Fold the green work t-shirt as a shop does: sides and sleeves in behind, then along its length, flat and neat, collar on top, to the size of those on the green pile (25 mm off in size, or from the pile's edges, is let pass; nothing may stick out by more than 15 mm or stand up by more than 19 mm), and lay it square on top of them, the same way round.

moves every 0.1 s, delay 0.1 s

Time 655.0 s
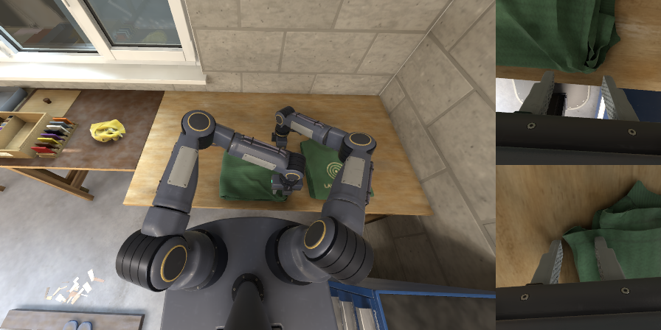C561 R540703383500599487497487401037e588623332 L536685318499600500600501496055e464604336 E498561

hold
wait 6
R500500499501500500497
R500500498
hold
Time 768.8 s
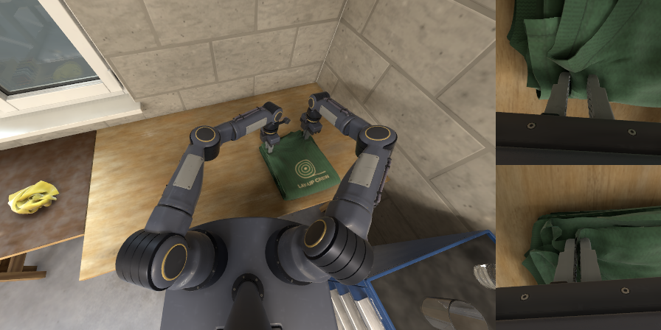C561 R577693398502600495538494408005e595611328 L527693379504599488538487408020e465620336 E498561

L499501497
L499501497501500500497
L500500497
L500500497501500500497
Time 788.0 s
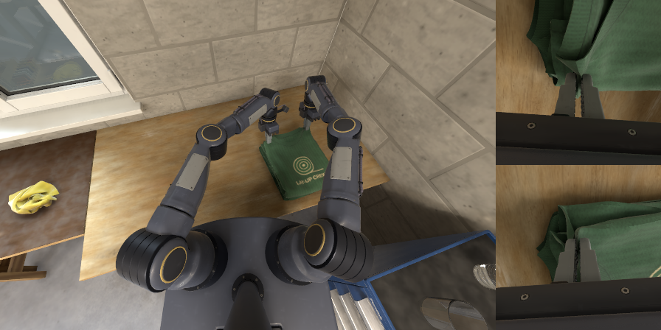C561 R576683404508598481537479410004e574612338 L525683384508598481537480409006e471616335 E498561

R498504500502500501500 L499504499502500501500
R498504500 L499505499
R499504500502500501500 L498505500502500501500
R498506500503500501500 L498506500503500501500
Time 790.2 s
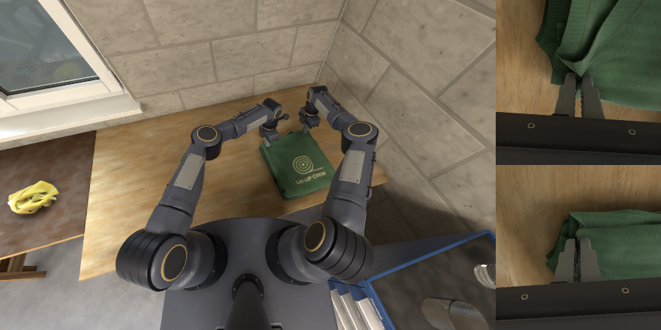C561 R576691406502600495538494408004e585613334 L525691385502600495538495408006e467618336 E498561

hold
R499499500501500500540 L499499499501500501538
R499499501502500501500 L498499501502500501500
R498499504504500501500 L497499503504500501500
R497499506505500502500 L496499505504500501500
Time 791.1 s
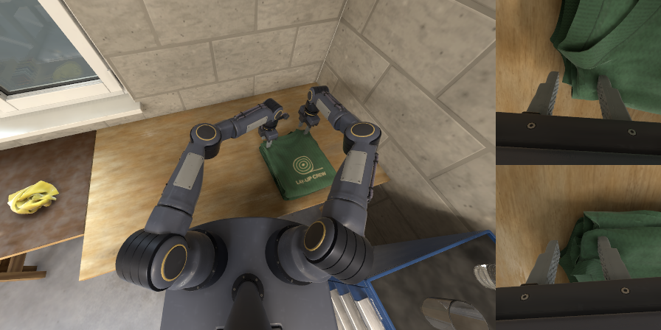C561 R574691410498600503538503408044e587613333 L523691389498600504538505408044e466617336 E498561

R498498502504500501500 L498499502503500501500
R499498501503500501500 L499499501503500501500
L498499500
R499499499
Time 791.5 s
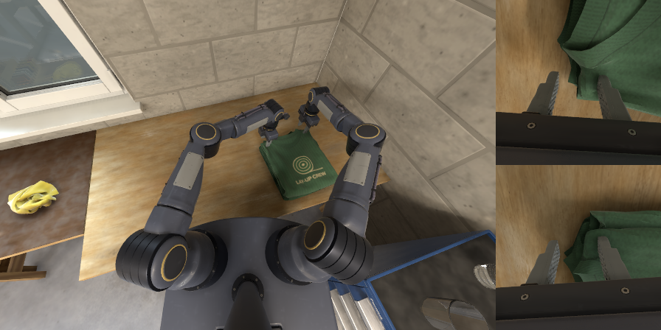C561 R574690411497600508538508408044e589613332 L523690390496600509538509408044e466616336 E498561

hold
hold
R499496499500501500500 L499497499
R500493499500501501500 L499494499500501500500
R500491499 L499491498
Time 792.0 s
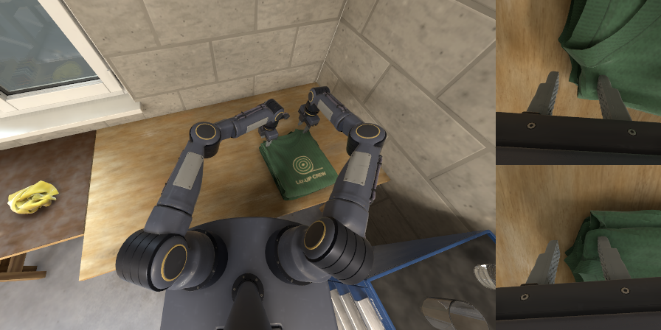C561 R574690411497600508537509408044e589613331 L523690390496600508538509408044e466616336 E498561

R501491498 L499491498
R501492498499500501500 L499491498
R503492498 L499490497
R504494498500500501500 L499489496
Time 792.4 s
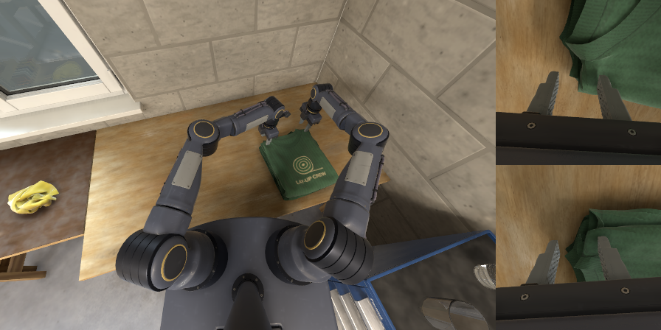C561 R574686411495600507537508407044e590611331 L523686390496600508537509408044e465613336 E498561

R507495497500500501500 L499488496
R509495496499500502500 L501488494
R511495495 L501489493
R512497494500500502500 L501489491
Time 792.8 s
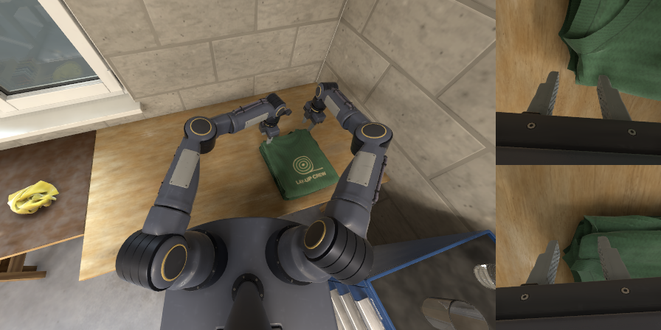C561 R578685410493600506537508407044e591610330 L523681388496600509537509408044e463610337 E498561

R512498494499500502500 L501489490499500499500e496497501
R512498495499500502500 L502489490e497499501
R510499495499499502500 L502489490
R511502494499499502500 L502489490499500500500
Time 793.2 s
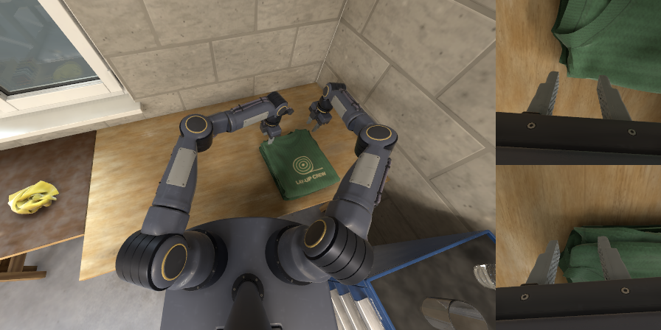C561 R584684408490599505537508407044e594611328 L524677384497600508537508407044e461608337 E498561

R511504494499500502500 L502489490
R510506495499500501500 L502490490499500499500
R507506496498500501500 L501490491
R505506496498500501500 L500491492499500500500
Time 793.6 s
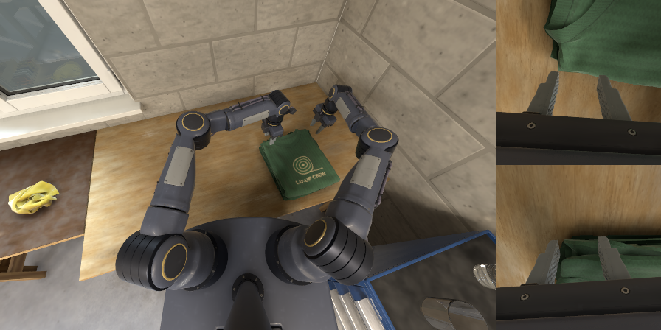C561 R588687407487599503537508407044e596612328 L525673381497600506537507407044e460605337 E498561

R504505497499500501500 L500492491499500500500
R503506497499500501500 L501493492499500499500
R501506497 L500494493499500499500
R501505498 L500495494
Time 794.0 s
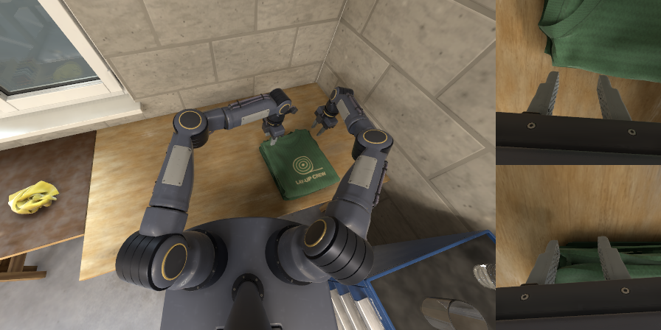C561 R590690406485599501537506407044e594615328 L526670378498600505537505407044e458603337 E498561

R501504498500500500500 L500495495499500500500
L500497496
R499500499
R499499499500500500500
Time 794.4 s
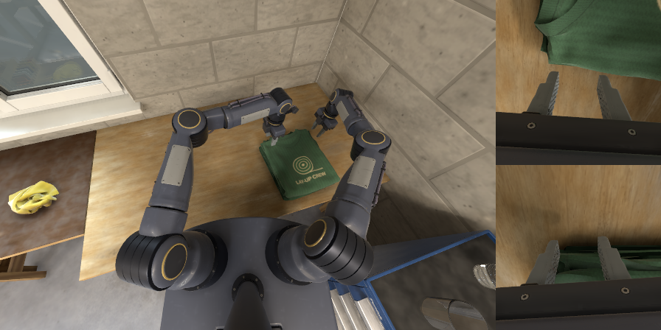C561 R591692406485599501537506407044e594617328 L526669376498600504537504407044e458602337 E498561

L499499499
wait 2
R499501498
R498503498
R498505498499500500500
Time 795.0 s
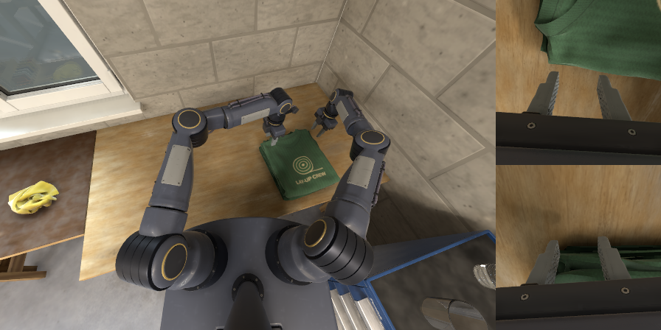C561 R591692406485599500537506407044e594617329 L526668376498600504537504407044e458602337 E498561

R498504498
R497504498
R497504497
R497504497
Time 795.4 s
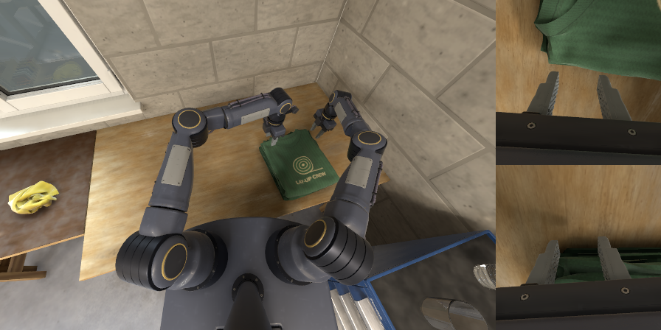C561 R590695405485599499537505407044e593618329 L526669376498600504537504407044e458602337 E498561

R496504497
R496503496
R495502496
R495499497
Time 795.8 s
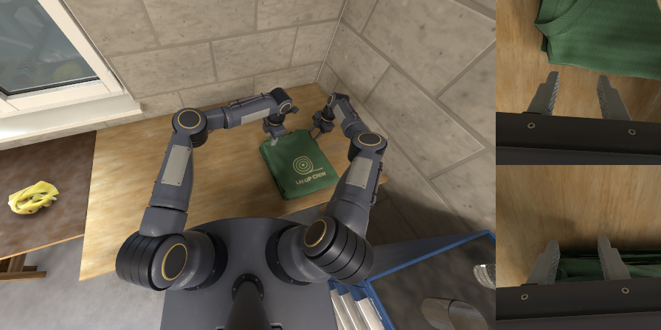C561 R589697405485599499537505407044e593619329 L526669376498600504537504407044e458602337 E498561

R495498497
R496497497
R496497497e501503499
R496497498
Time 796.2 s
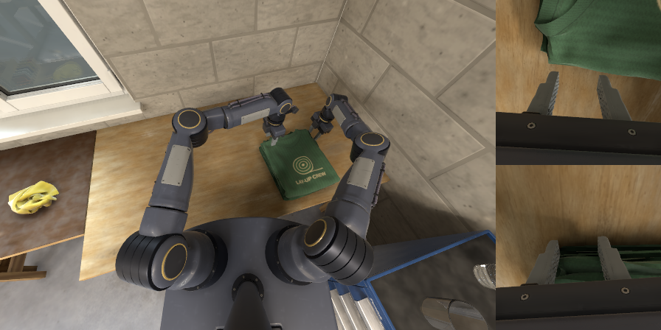C561 R587697404485599499537505407044e595618328 L526669376498600504537504407044e458602337 E498561

R496497498
R496496498
R497496497
R497496498
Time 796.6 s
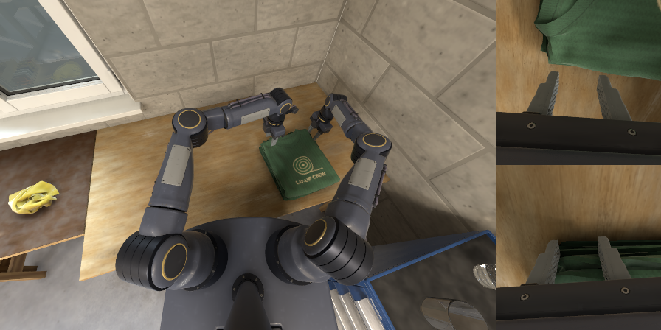C561 R586696403485599499537505407044e596619327 L526669376498600504537504407044e458602337 E498561

R497496498
R496497498
R497497498
hold
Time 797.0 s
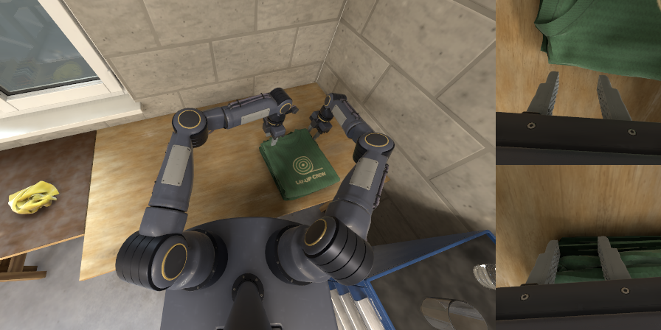C561 R585695403485599499537505407044e596618327 L526669376498600504537504407044e458602337 E498561

R498498498
hold
hold
hold
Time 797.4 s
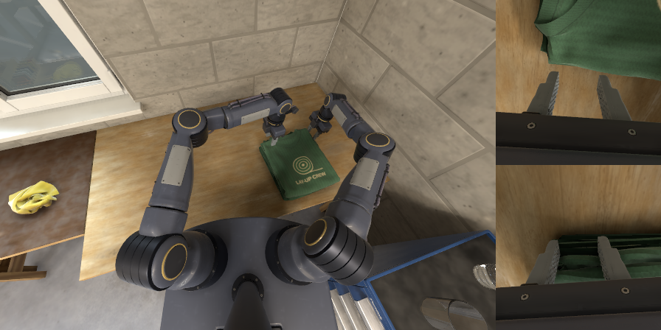C561 R585695403485599499537505407044e597617327 L526669376498600504537504407044e458602337 E498561

R501498500
R504498501
R505498501
R505497501
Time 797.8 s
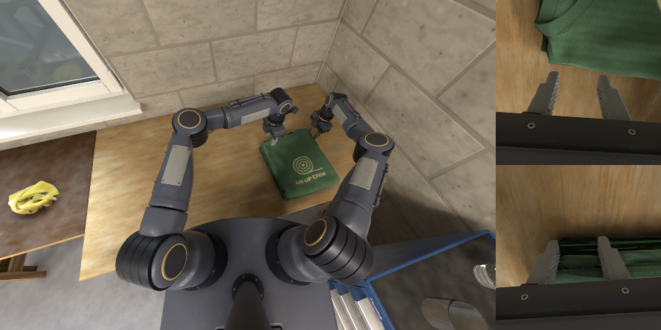C561 R586695403485599499537505407044e596617327 L526669376498600504537504407044e458602337 E498561

R505493500500500499500
R504489499501500498500
R502487498501500498500
R500487497501500498500
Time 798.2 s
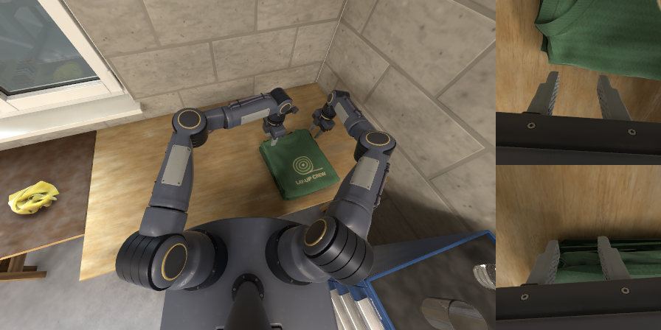C561 R588692404486599500537505407044e596616327 L526669376498600504537504407044e458602337 E498561

R497486497501500497500
R495486497501500496500
R494486497501500496500
R493487496502500497500
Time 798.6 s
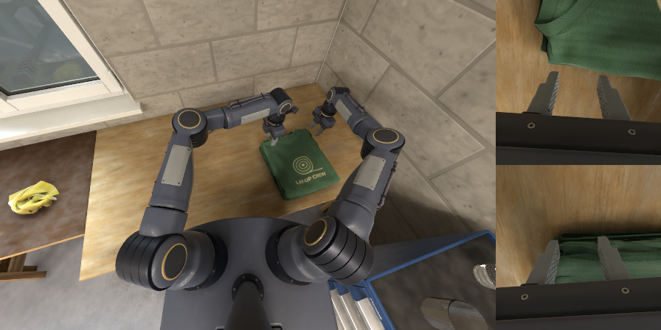C561 R587686403491600501537505407044e598611326 L526669376498600504537504407044e458602337 E498561

R493489495502500498500
R493490495501501498500
R492491495500501498500
R492492495501500498500
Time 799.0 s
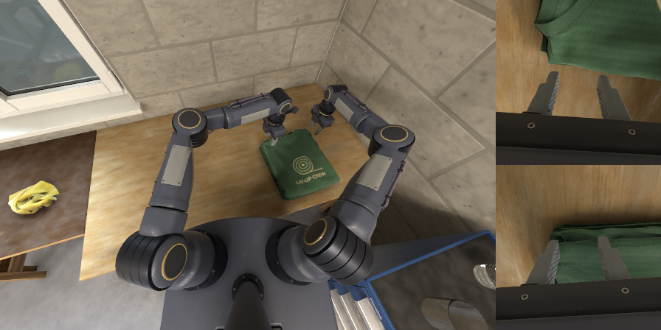C561 R584682402495600504537505407044e600606324 L526669376498600504537504407044e458602337 E498561

R492493495501500498500e501498500
R493494495
R493494496500500499500
R494495497
